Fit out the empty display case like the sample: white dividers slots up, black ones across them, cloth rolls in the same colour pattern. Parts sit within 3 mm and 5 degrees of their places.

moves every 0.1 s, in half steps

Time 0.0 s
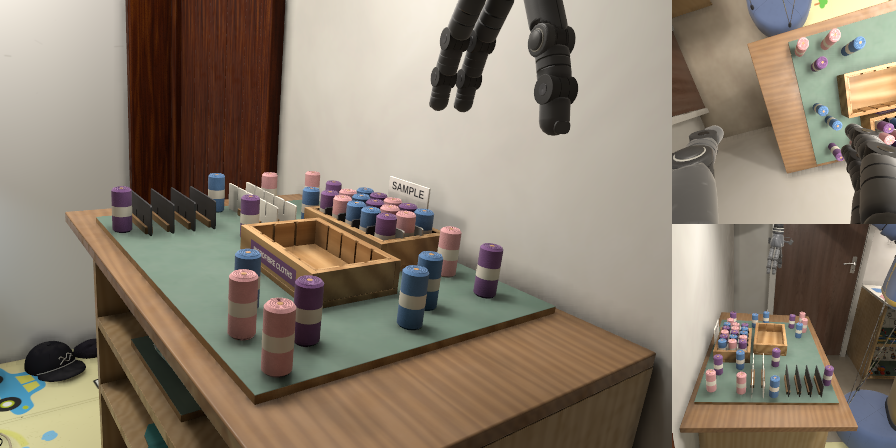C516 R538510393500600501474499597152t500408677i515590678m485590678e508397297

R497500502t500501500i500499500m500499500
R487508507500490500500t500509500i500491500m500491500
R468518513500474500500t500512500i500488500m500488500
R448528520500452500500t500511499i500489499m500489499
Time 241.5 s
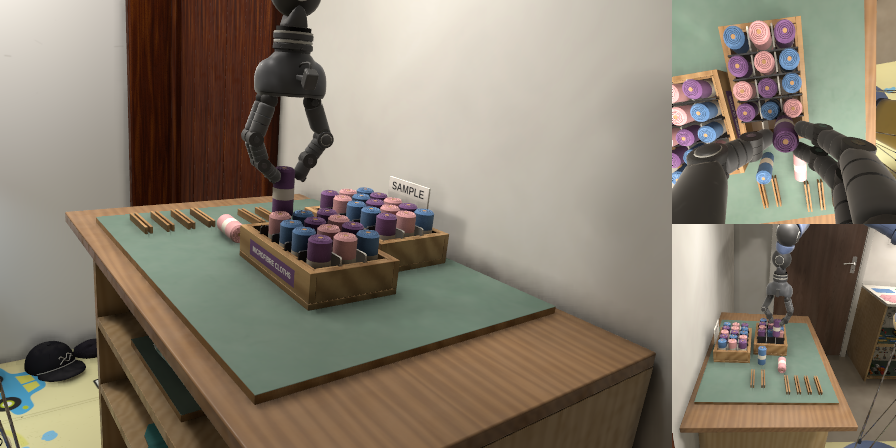C516 R484545476500600499407500464025t500475676i515523678m485522678e485410380

R478440486e480456472
R456472465500498500500e485478459
R433510447e494500453
R427530439t500508497i500494498m500494498e498512455
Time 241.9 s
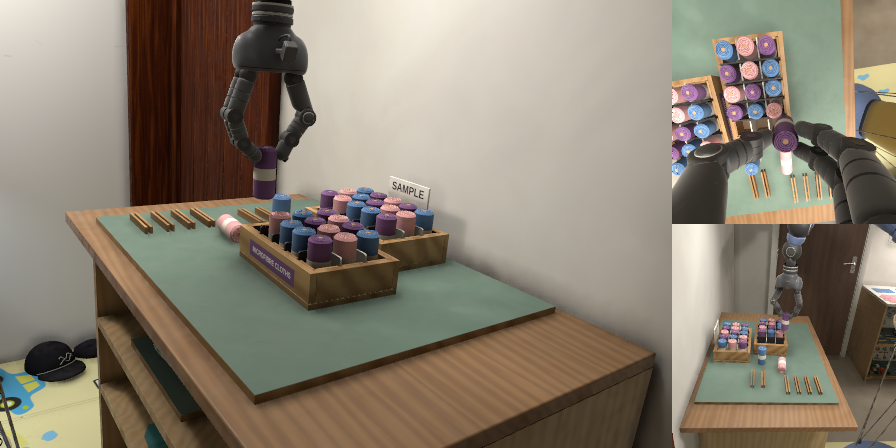C516 R474538469500600500407500463025t500475676i515522678m485522678e482405372

R429538442498498501500t500507498m500494499e501518460
R443550457e507530475
R461560473i500495499m500495499e512538489
R481564487t500506498e513540498
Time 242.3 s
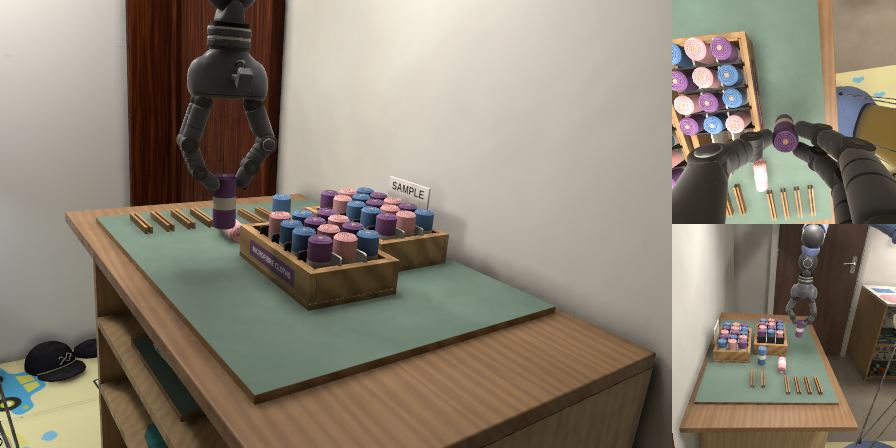C516 R462549458500600499407500463024t500475676i515522678m485522678e484411367

R492562496e514540502
R497548500e511532502
R497534500t500508498i500494498m500494498e508524497
R497516502m500493498e502510496
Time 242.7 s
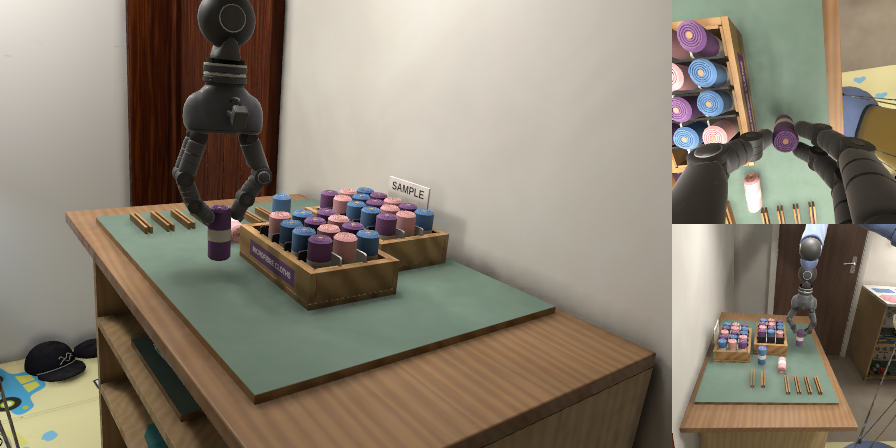C516 R462560458500600499407499463024t500475676i515522678m485522678e487419369

Ri500493498e500502493
hold
R498502501
Ri500495498m500494498
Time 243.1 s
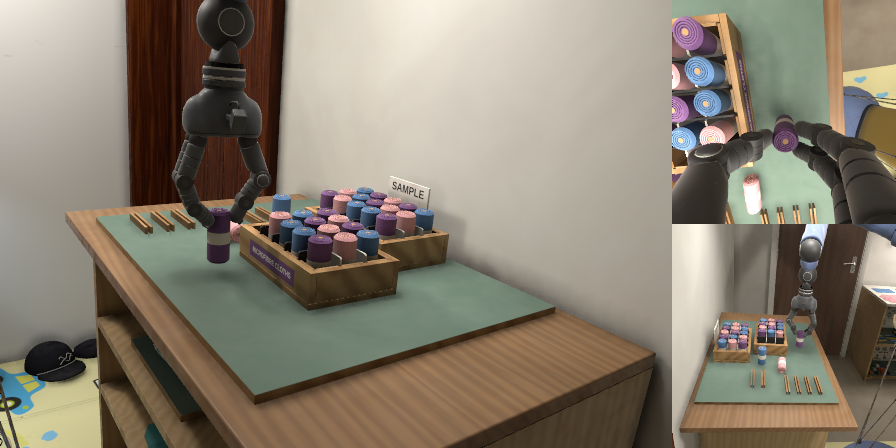C516 R462561458500600499407499463024t500475677i515522678m485522678e487420369

Rt500507498m500495499
hold
hold
R496508501
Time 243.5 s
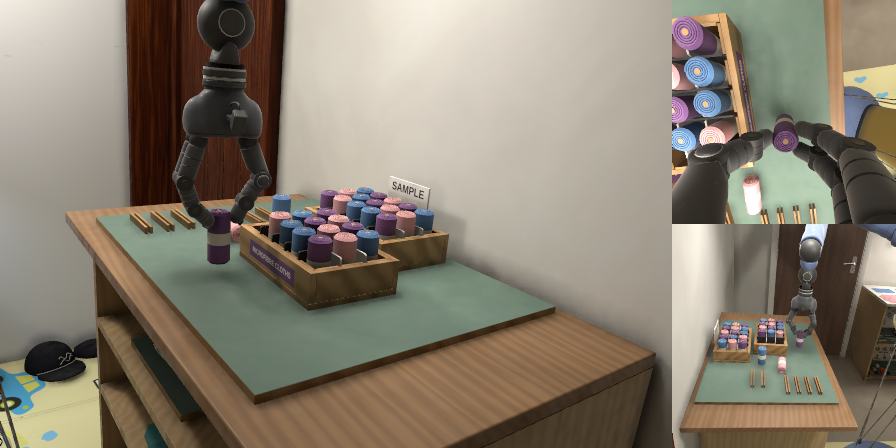C516 R462561458500600499407499463024t500475677i515522678m485522678e487420369

R496516501
R497518502
R498516501
R498514501
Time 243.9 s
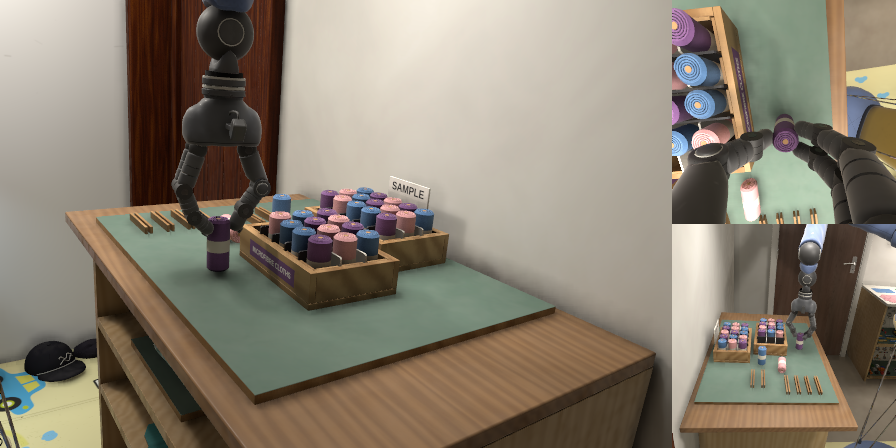C516 R462564458500600499407499463024t500475677i515522678m485522678e488423370

R497510502
Re498494494
R496502501
hold
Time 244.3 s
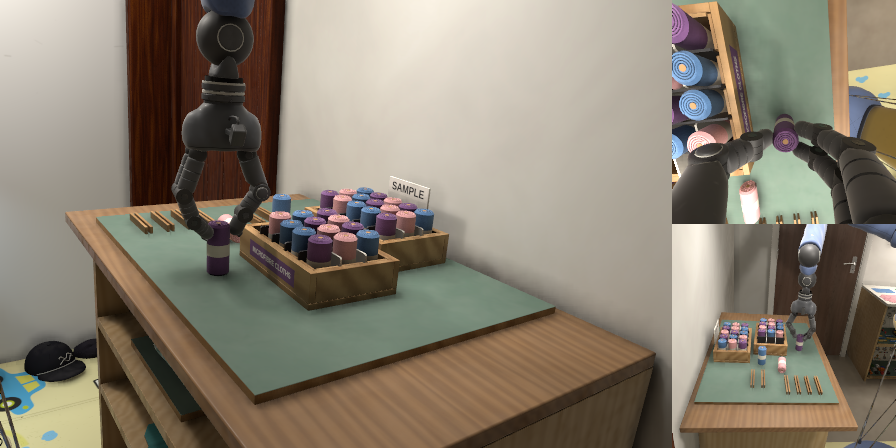C516 R461565458500600499407500463024t500475677i515522678m485522678e488423371

hold
Rt500505498i500496499m500496498
Rt500502500i500499500m500499500
R498500501t500499500i500501500m500501500
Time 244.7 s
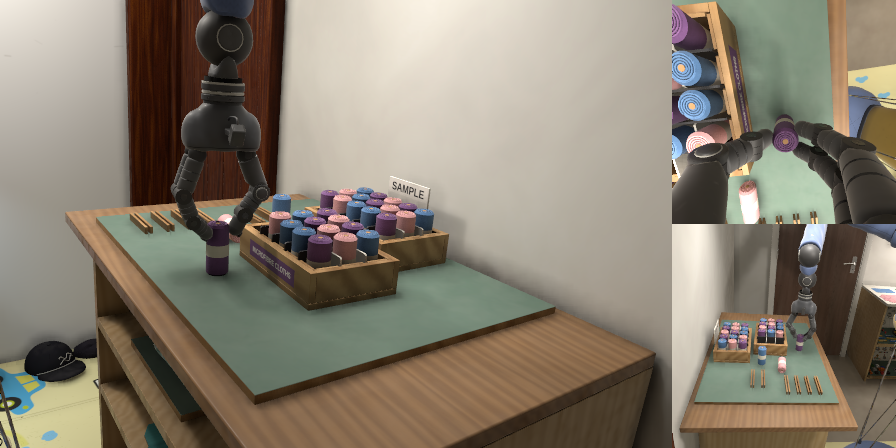C516 R461565458500600499407499463026t500475677i515523678m485523678e488423371

Rt500498500i500502500m500502500
Rt500497500i500503500m500503500
Rt500496500i500504500m500505500
Rt500493500i500508500m500509500
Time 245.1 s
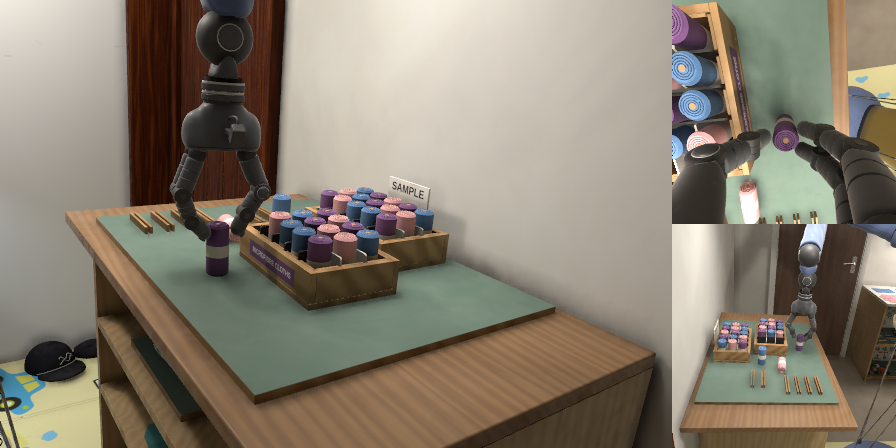C516 R461565458500600499407499463033t500471677i515527678m485527679e488423371

hold
hold
hold
hold
hold
